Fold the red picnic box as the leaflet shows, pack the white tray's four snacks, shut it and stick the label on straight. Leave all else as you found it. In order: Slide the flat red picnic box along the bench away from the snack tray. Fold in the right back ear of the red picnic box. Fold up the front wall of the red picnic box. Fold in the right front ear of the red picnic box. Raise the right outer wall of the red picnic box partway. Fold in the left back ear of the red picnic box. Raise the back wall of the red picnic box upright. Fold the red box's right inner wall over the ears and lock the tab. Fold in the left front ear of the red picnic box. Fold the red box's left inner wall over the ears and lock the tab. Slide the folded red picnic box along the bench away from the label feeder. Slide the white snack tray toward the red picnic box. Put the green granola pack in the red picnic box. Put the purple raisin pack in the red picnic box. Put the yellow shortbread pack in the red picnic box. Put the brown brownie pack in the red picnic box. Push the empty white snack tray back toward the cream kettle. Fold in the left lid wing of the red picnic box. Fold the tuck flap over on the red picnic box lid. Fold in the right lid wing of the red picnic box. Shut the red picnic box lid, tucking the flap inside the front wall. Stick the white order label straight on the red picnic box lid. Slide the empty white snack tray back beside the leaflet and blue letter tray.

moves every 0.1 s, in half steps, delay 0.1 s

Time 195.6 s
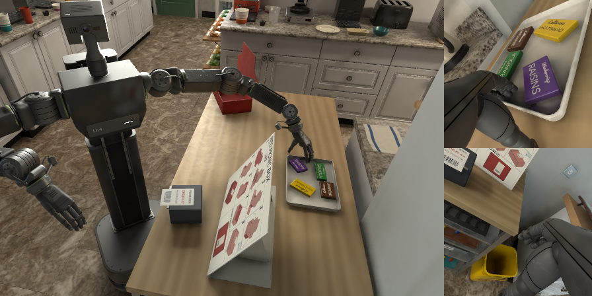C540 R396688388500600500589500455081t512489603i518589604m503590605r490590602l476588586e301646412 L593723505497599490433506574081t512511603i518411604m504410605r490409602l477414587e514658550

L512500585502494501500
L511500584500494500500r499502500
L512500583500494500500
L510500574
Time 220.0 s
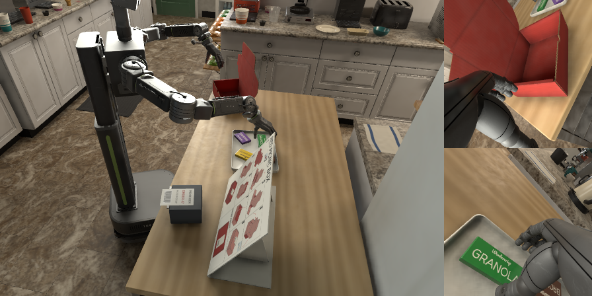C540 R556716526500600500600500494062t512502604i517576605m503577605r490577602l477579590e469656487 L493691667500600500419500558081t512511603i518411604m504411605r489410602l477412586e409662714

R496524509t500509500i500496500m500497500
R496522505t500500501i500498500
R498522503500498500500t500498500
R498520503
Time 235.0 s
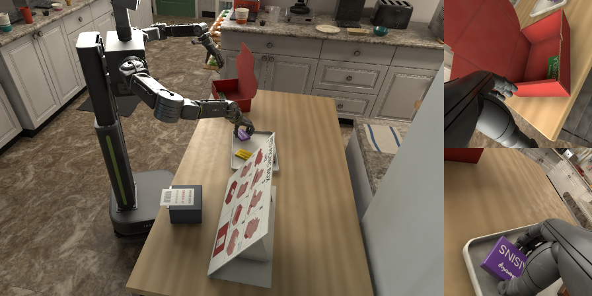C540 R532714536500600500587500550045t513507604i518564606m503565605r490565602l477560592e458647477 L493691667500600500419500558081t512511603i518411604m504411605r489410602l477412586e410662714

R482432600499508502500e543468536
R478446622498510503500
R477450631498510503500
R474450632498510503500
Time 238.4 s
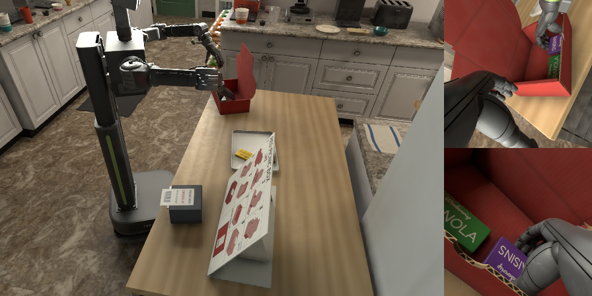C540 R513722606492600498597508524054t513503604i518568605m503570605r490570602l478565592e489647531 L493691667500600500419500558081t512511603i518411604m504411605r489410602l477412586e409662714

R502480497i500505501m500502501
R510440500t500495499
R517398500t500503500m500502501r500503500l499509500
R522374501500498500500t500505500i500500499m500501500e492434487
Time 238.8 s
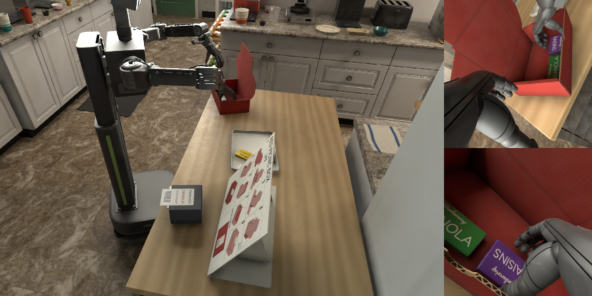C540 R514718606492600498597509523062t513499604i518573606m503572606r490570602l477565592e489646531 L493692667500600500419500558081t512511603i518411604m504411605r489410602l477412586e409662714

R523380482501492498500t500506500e487438466
R528402451501482498500t500502500i500502499m500499499l500502500e480448436
R532432415502470497500t500507500i500498500m500498499
R534462389502462497500t499502500i500499500m500499500
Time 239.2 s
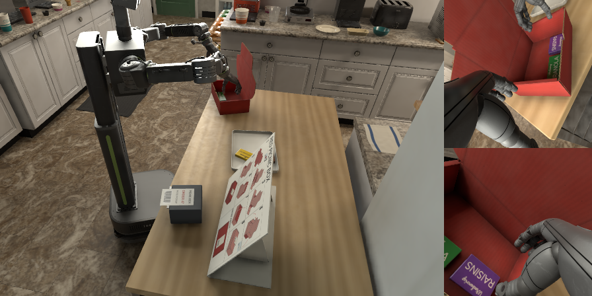C540 R520698601493600498595508531055t513505604i518573605m503572605r489573602l477575592e486634521 L493692668500600500419500558081t512511603i518411604m504411605r489410602l477412586e409662714

R532486375502458497500m500501500
R532502370502456497500
R532512370504456495500e442526389
R534518371504456495500e442528403
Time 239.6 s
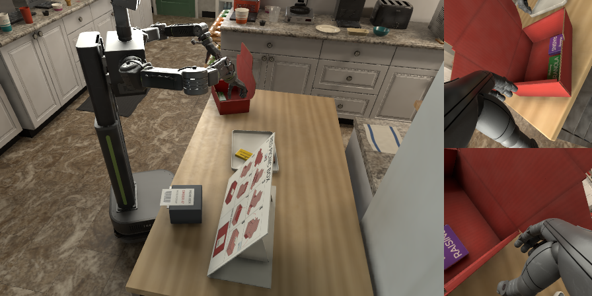C540 R525697580495600498584505554053t512507604i518572605m503573605r490573602l477575592e478637499 L493691667500600500419500558081t512511603i518411604m504411605r489410602l477412586e409662714

R534522371504456495500e442530416
R536526373504456495500e449530434
R534530374504458495500
R536534375502458494500
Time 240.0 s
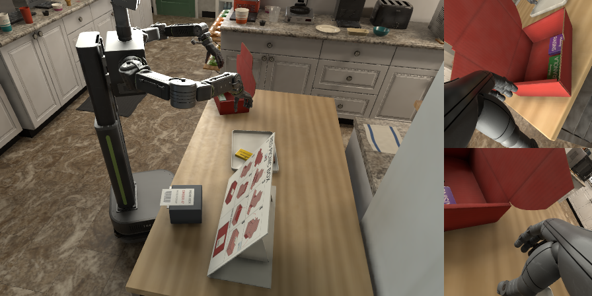C540 R531700561497600499570502571053t512507604i518572605m503573605r490573602l477575592e470641489 L493691667500600500419500558081t512511603i518411604m504411605r489410602l477412586e409662714

R533534376501462496500
R527534374501468496500
R516532373501478496500
R504528372
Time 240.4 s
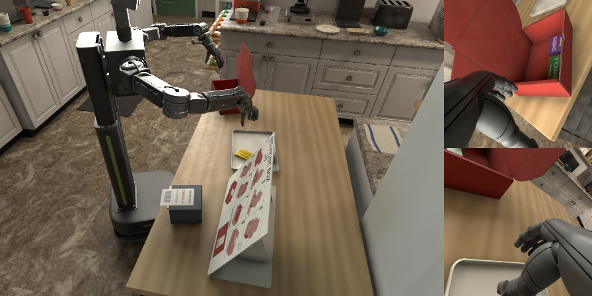C540 R537707537500600501553499585053t512507604i518572605m503573605r490573602l477575592e463648481 L493691667500600500419500558081t512511603i518411604m504411605r489410602l477412586e409662714

R495524370
R488520370497502500500
R485520371499506502500e464504474
R483520369499508502500e468502479
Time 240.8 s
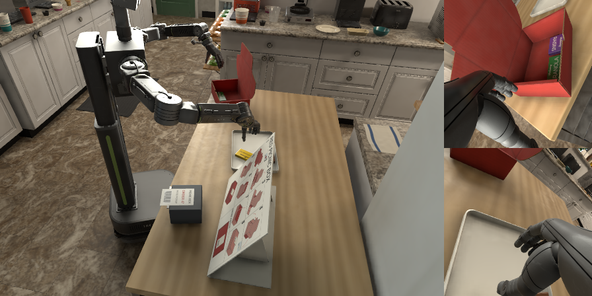C540 R536711516500600501552499585053t512507604i518572605m503573605r490573602l477575592e456651476 L493691667500600500419500558081t512511603i518411604m504411605r489410602l477412586e409662714

R486516393
R489508433
hold
hold
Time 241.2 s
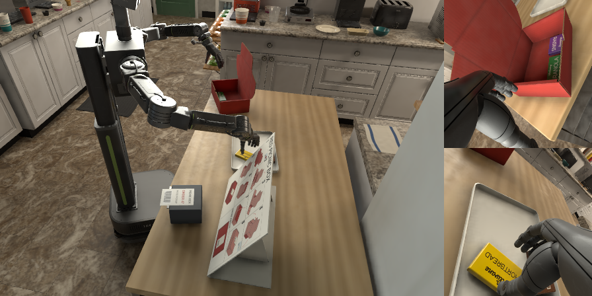C540 R534713502500600501554499584053t512507604i518572605m503573605r490573602l477575592e452651474 L493691667500600500419500558081t512511603i518411604m504411605r489410602l477412586e409662714

hold
hold
hold
hold
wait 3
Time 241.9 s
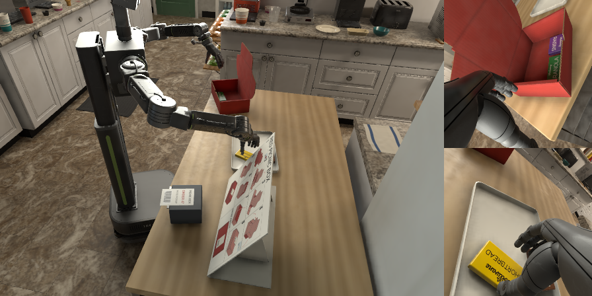C540 R534713502500600500554500584053t512507604i518572605m503573605r490573602l477575592e452651474 L493691667500600500419500558081t512511603i518411604m504411605r489410602l477412586e409662714

R497512500t500495500i500506500m500505500r500505500l500504498
R497526500500502500500t500493500i500507500m500506500r500507500l500505498
R497536500l500505498
R498538499r500502500l500501500
R497536500l500501500
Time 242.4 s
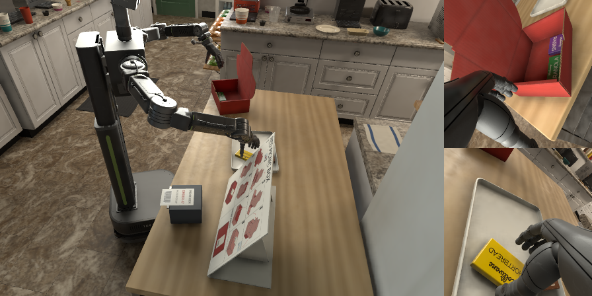C540 R534718502500600501555500583066t512500604i518578605m503578605r489579602l477580590e453652474 L493691667500600500419500558081t512511603i518411604m504411605r489410602l477412586e409662714

R497532500
R497522500
hold
hold
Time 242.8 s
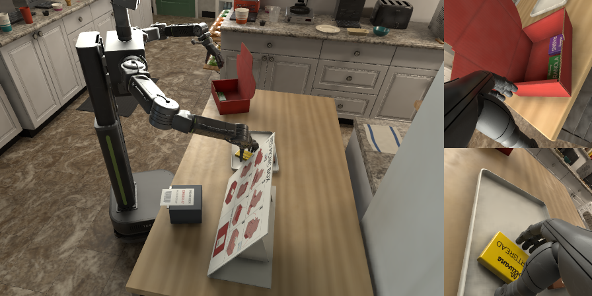C540 R534722502500600501555500583067t512500604i518579605m503579605r489579602l477580590e454653475 L493691667500600500419500558081t512511603i518411604m504411605r489410602l477412586e409662714

hold
Rt500504500i500496500m500497500r500497500l500498501
R499500502t500506500i500494500m500494500r500495500l500496502
Ri500494500l500496502
Rt500505500i500494500m500495500r500495500l500496501
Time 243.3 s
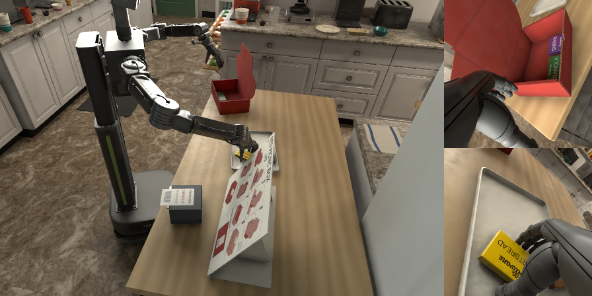C540 R534723502500600501555500583059t512503604i518574605m503576605r489575602l477577591e454654475 L493691667500600500419500558081t512511603i518411604m504411605r489410602l477412586e409662714

Rt500506500i500494500m500495500r500495500l500495501
Ri500494500m500495500r500495500l500496500
Rt500505500i500495500m500495500r500495500l500499499
Rt500505500i500495500m500495500r500495500l499501499
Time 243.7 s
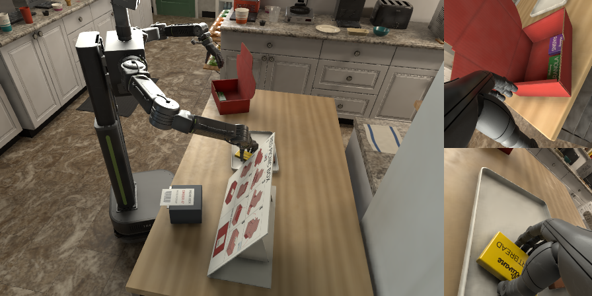C540 R534723502500600500555500583050t512507604i518569605m503570605r490570602l478569593e454654475 L493691667500600500419500558081t512511603i518411604m504411605r489410602l477412586e409662714

Rt501500500i500500501m500496500r500495500l499503498
Rt500501500m500501500r500500499l499502498
Rt500507500i500498500m500501500r500499500l499497498
Rt500512499i500495499m500499500
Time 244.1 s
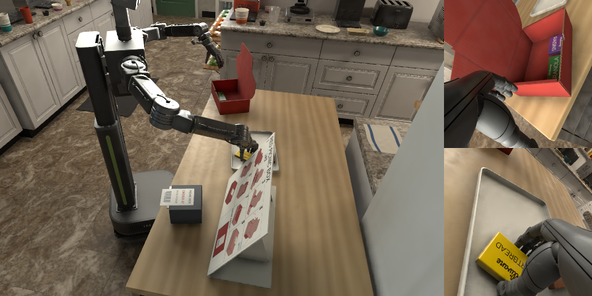C540 R534723502500600501555499583049t513507604i518567606m503568605r489567602l478568593e454654475 L493691667500600500419500558081t512511603i518411604m504411605r489410602l477412586e410662714

Rt500514499i500493499m500497500
R497500500l500499500
Rt500513499i500492499m500496500l500498500
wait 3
R497498500
R497482500
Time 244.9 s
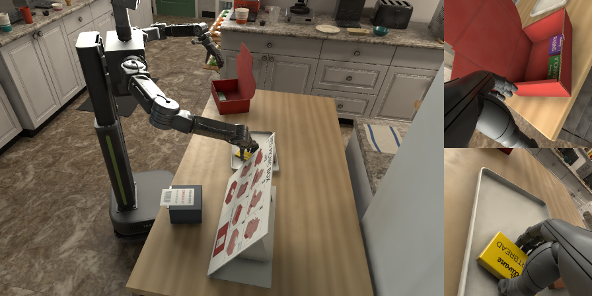C540 R534723502500600501555500583046t513509604i518567605m503568605r489567602l477563592e454654475 L493691667500600500419500558081t512511603i518411604m504411605r489410602l477412586e409662714

R498462503
R497436518
R493420540
R489428576
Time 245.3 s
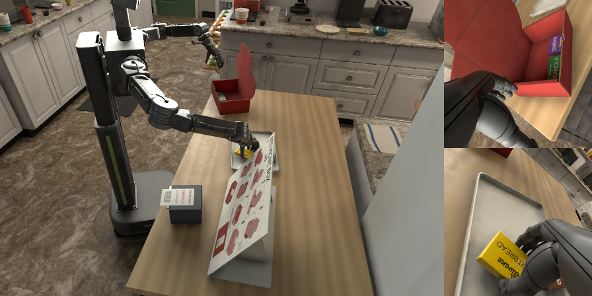C540 R534718502500600501555500583046t513509604i518567605m503567605r489567602l477563592e453652474 L493691667500600500419500558081t512511603i518411604m504411605r489410602l477412586e409662714

R486448608
R485468630e517484510 Le503500500
R483476639500502500500t499513499r500498499
R482476640
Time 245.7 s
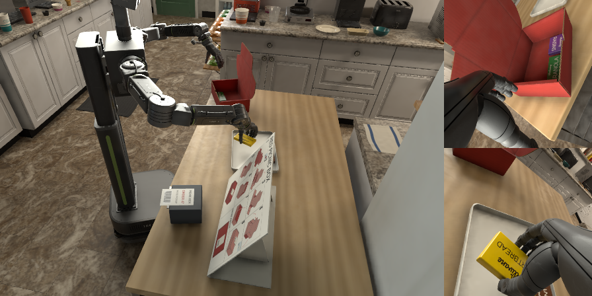C540 R533708517500600500555500583046t513509604i518567605m503567605r489567602l477563592e453650474 L493691667500600500419500558081t512511603i518411604m504411605r489410602l477412586e410662714

R478476640501502498500
R472472638501504498500
R469470635501508498500
R461464632503512500500e541472535
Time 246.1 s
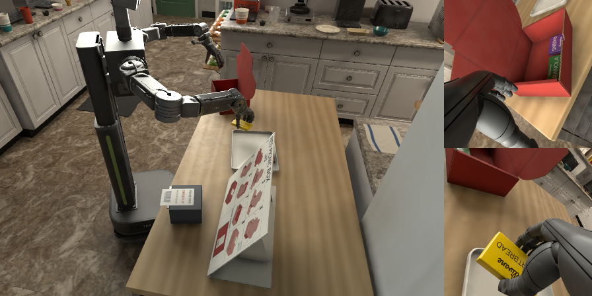C540 R530705541500600500557500582046t512509605i518567605m503567605r489567602l477563592e459648478 L493691667500600500419500558081t512511603i518411604m504411605r489410602l477412586e409662714

R455460630503516500500e543470539
R447454627504520498500
R444456625504524498500
R444460625504526498500
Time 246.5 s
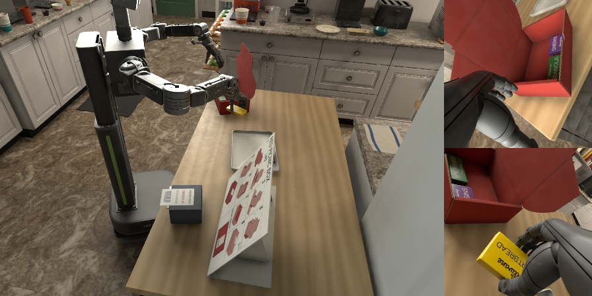C540 R523699563501600500563499578046t512509605i518567605m503567605r489567602l477563592e466643484 L493691667500600500419500558081t512511603i518411604m504411605r489410602l477412586e409662714

R447468627504530498500
R461478632504534495500e570474600
R475490637504538495500e576482624
R491500639505540496500e572484646
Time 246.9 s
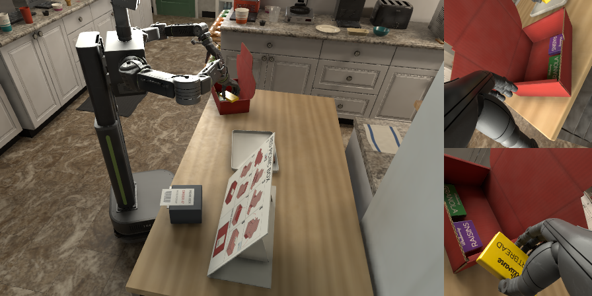C540 R514693587503600501577497564046t512509605i518567605m503567605r489567602l477563592e479638501 L493691667500600500419500558081t512511603i518411604m504411605r489410602l477412586e409662714

R502506640505542496500
R509510640505542496500
R514512641504542495500e537510670
R516516638504542495500e520506673
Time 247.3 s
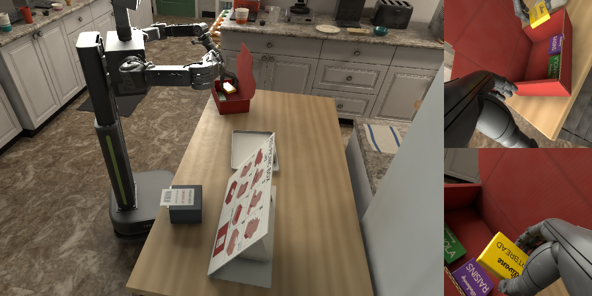C540 R515694611505600502589494544046t512509605i518567605m503567605r489567602l477563592e488638528 L493691667500600500419500558081t512511603i518411604m504411605r489410602l477412586e409662714

R518524632504540495500e506514670
R521556604504530495500e497536636
R523590571502520497500e494558597
R524616535e496574564
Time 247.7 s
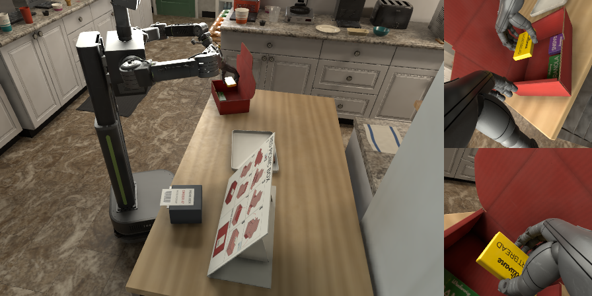C540 R518698630508600502596492526046t512509605i518567605m503567605r489567602l477563592e489640548 L493691667500600500419500558081t512511603i518411604m504411605r489410602l477412586e409662714

R523620512503506500500e495578538
R517604500e494564528
R510576497e495548514
R504544495501500498500
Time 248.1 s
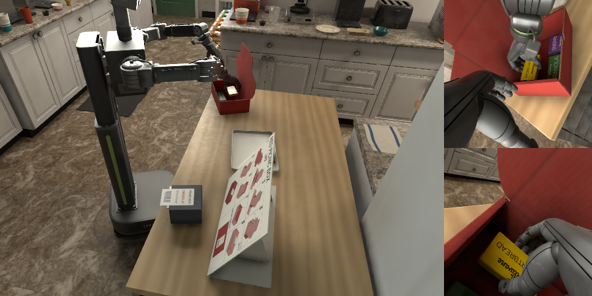C540 R522719635508600502597492521045t512509605i518567605m503567605r489567602l477563592e488653557 L493691667500600500419500558081t512511603i518411604m504411605r489410602l477412586e409661714

hold
hold
hold
hold
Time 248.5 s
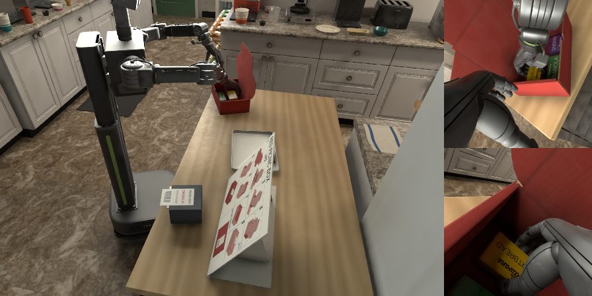C540 R522722635509600502597491521046t512509605i518567605m503567605r489567602l477563592e488654557 L493691667500600500419500558081t512511603i518411604m504411605r489410602l477412586e409662714

Rt500507500i500496500m500498500r500499500
Rt499500500i500500501m500499500r500501500
Rt500499500i500501500m500501500l500501500
Rt500498500i500501500m500502500r500502500l500502500
Rt500497500i500502500m500503500r500502500l500503500
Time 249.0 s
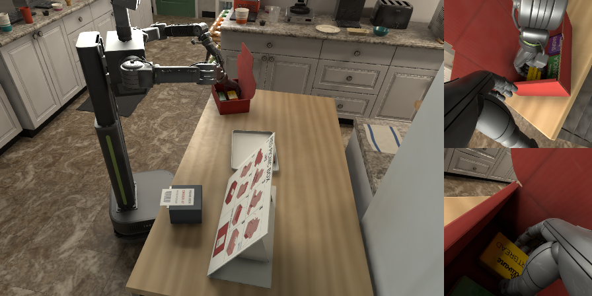C540 R522722635509600502597491521048t512508605i518568606m503568606r489568602l477563592e488654557 L493691667500600500419500558081t512511603i518411604m504411605r489410602l477412586e409662714

Rt500496500i500503500m500504500r500503500l500504500
Rt500495500m500504500r500503500
Rt500494500m500504499
Rt500494500m500505499
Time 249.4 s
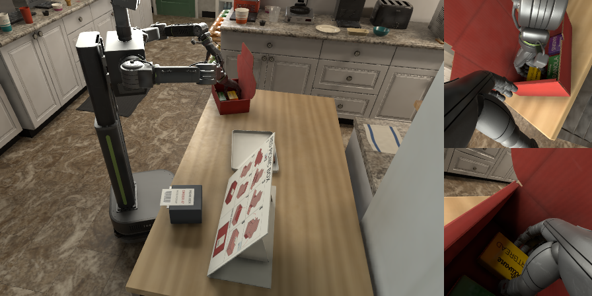C540 R522722635509600502597491521050t512508605i518571606m503570606r489571602l477567592e488654557 L493691667500600500419500558081t512511603i518411604m504411605r489410602l477412586e409662714

Rt500494500
Rt499494500
Rm500505500
R496480495t499494499
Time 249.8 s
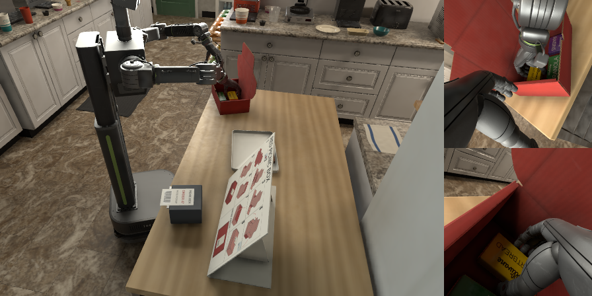C540 R522722635508600502597491521054t512505605i518572606m503571605r489572602l477568592e488654557 L493691667500600500419500558081t512511603i518411604m504411605r489410602l477412586e409662714

R489438495t500498500i500501500m500503500r500501500l500505500
R483398493t501503500i500499500m500498500l500507500e505440484 Le504500498
R480374490t501510501i499496500m500495500e503420482
R480380470t501514500i499494500m500495500e500406473
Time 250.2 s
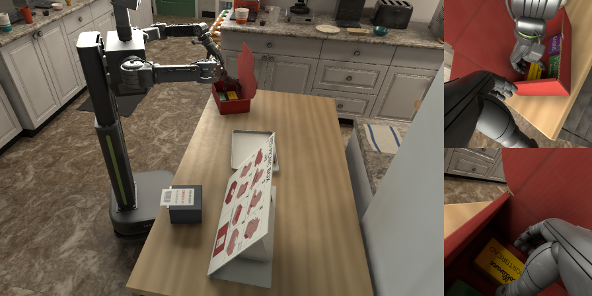C540 R521712635509600503597491521056t512504605i518571606m503573605r489573602l477574592e488646555 L493691667500600500419500558081t512511603i518411604m504411605r489410602l477412586e409662714

R486404438t500499500i500502500m500500499e497402446
R493436404t500496500m500502500e495412418
R499464378e495440398
R503484366499502502500e493466384
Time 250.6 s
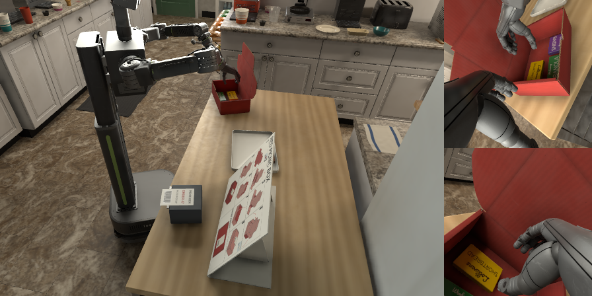C540 R519698627509600503597490522051t512508605i518571606m503572605r489573602l477575592e488634547 L493691668500600500419500558081t512511603i518411604m504411605r489410602l477412586e409662714

R504494362e488482377
R503496364
R503496364
R503498364
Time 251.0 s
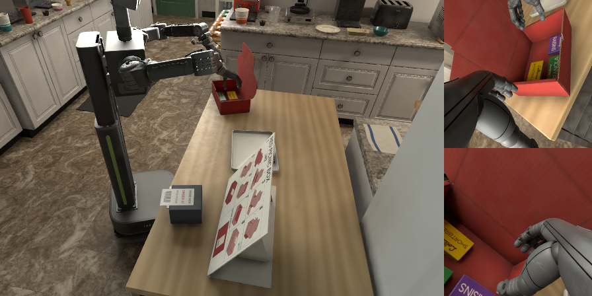C540 R520696605509600503597490521054t512506605i518572606m503573605r489573602l477575592e486629527 L493691667500600500419500558081t512511603i518411604m504411605r489410602l477412586e409662714

R504498362
R507500361499502502500
R511502362
R522506368499504502500
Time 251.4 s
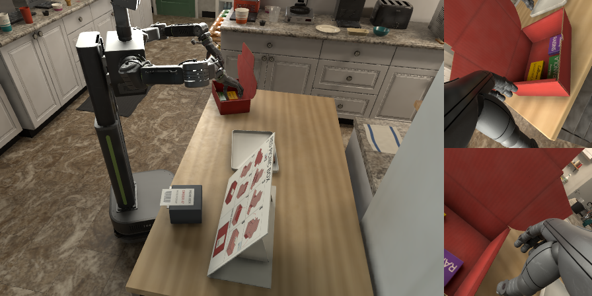C540 R520695583509600502597491521054t512506605i518572606m503573605r489573602l477575592e479632505 L493691667500600500419500558081t512511603i518411604m504411605r489410602l477412586e409662714

R533514373499504504500
R548522379499506504500e449524434
R559528385499508504500e459520451
R567532391498510503500e472518467
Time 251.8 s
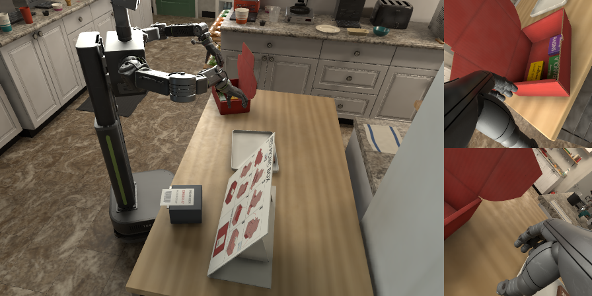C540 R526697561507600502598493519054t512506605i518572606m503573605r489573602l477575592e469636488 L493691667500600500419500558081t512511603i518411604m504411605r489410602l477412586e409662714

R567534391498514503500e479520475
R565534389499514504500e484524481
R564532388499516504500e486530482
R561530386499514504500e489526487
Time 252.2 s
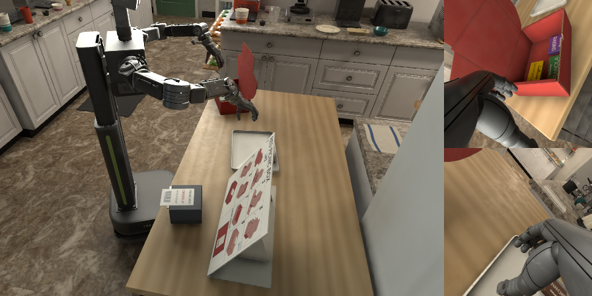C540 R537703543504600501599495512054t512506605i518572606m503573605r489573602l477575592e465640483 L493691667500600500419500558081t512511603i518411604m504411605r489410602l477412586e409662714

R561528386498512503500e496518495
R561526386499512502500e502508501
R561524386499510502500
R561522386499510502500
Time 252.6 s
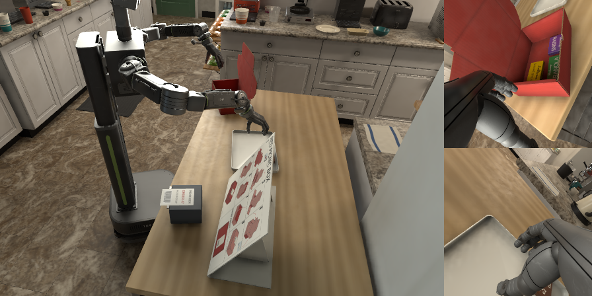C540 R548708524501600501600499505054t512506605i518572606m503573605r489573602l477575592e463643481 L493691667500600500419500558081t512511603i518411604m504411605r489410602l477412586e409662714

R562522384499508502500
R549518405499506502500
R531510441
R512504477498502499500
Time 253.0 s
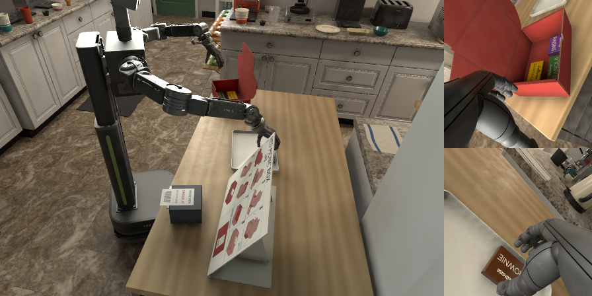C540 R558712505500600501600500500054t512506605i518572606m503573605r489573602l477575592e466646484 L493691667500600500419500558081t512511603i518411604m504411605r489410602l477412586e409662714

hold
hold
hold
R490508503t500496500i500505500m500504500r500504500l500503499
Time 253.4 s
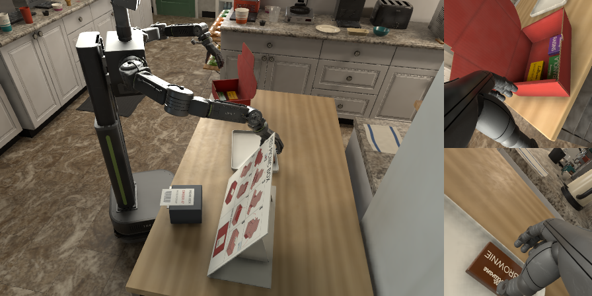C540 R560713502500600500600500499054t512506605i518572606m503573605r489573602l477575592e467646484 L493691667500600500419500558081t512511603i518411604m504411605r489410602l477412586e409662714

R483518503t500491500i500509500m500509500r500509500l500506498
R479524502l500506498
R479526502l500504498
R483526503
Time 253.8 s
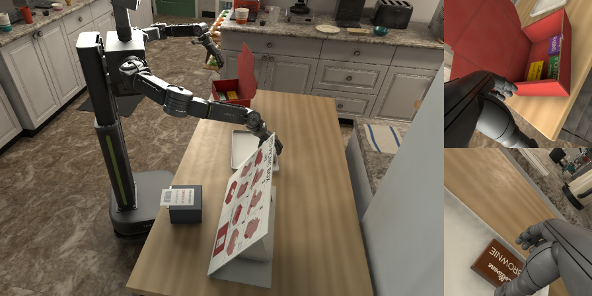C540 R558716502500600500600500499069t512499605i518580606m503580605r489581602l477580590e466647483 L493691667500600500419500558081t512511603i518411604m504411605r489410602l477412586e409662714

R488526503
R492522501l499502499
R492518501
R490512500
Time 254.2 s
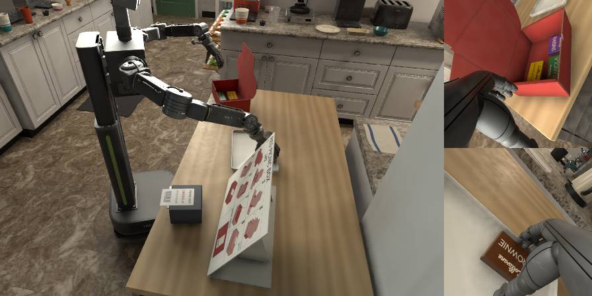C540 R556720502500600500600500499072t512497605i518582606m503582605r489582602l478579590e465648483 L493691667500600500419500558081t512511603i518411604m504411605r489410602l477412586e409662714

R489506502
R490504500
R489504502
R489504502
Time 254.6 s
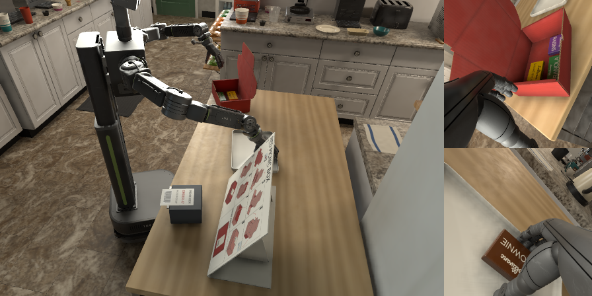C540 R555722502500600500600500499072t512497605i518582606m503581605r489582602l477579590e465649482 L493691667500600500419500558081t512511603i518411604m504411605r489410602l477412586e409662714

R489504502
R491502499
hold
Rt500499500
